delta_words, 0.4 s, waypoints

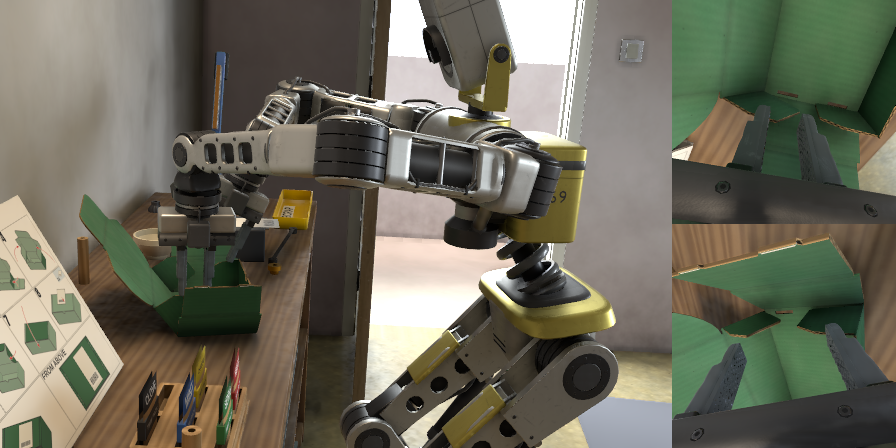R -201 408 1331, -40 91 -14, 88 42 22, 72. L -194 413 1136, -3 100 3, 97 2 25, 26. Base. Camera 1203, 1 26 97, 100 -5 0

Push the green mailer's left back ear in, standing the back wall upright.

R left 4 down 10 away 1 tipleft 1 open 1 L right 32 down 26 away 8 tipright 1 open 1 B500500500
